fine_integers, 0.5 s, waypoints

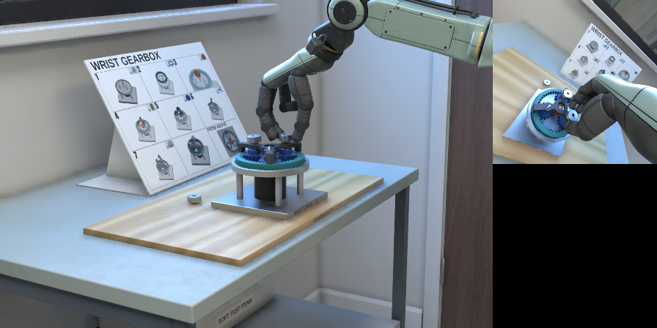R 463 92 145, 1 -1 -100, 100 1 1, 28, tips 19 33 148, 31 80 150, 8 80 149, -13 48 78. Camera -422 1288 451, 62 -75 -24, -78 -63 -2
46279,9164,14514,21957,22280,43,2776,1900,3270,14814,3078,7953,14952,802,7958,14942,-1330,4843,7756

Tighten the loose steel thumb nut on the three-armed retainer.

46276,9161,14514,15659,27128,186,2786,1922,3315,14813,3076,7882,14950,803,8011,14940,-1331,4867,7986
